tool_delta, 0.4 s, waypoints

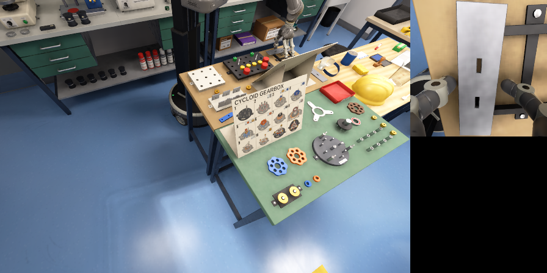R 614 744 1297, 2 100 -3, 36 -4 -93, 64, tips 0 -45 176, 30 124 157, 0 43 178, -30 125 157. Base. Camera 1588, 3 84 54, 100 -4 0

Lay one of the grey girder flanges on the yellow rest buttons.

R500500501500500500489t500506500i500499500m500493500r500500500 B500500500
